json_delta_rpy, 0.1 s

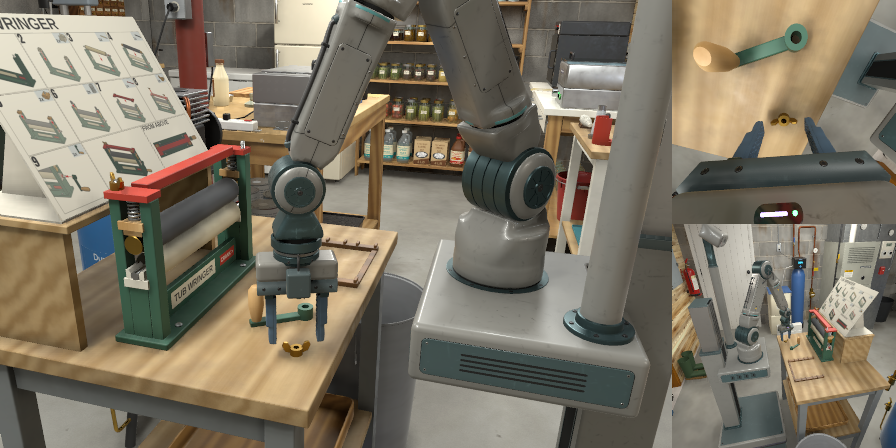R 334 224 36, 0 1 -100, -91 -41 0, 58. Base. Camera 92 895 461, 25 -91 -34, -96 -27 2

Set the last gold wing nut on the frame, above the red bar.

{"arm": {"position": {"x": -0.3, "y": 0.2, "z": -2.1}, "rotation": {"roll": -0.1, "pitch": 0.1, "yaw": 0.1}}}
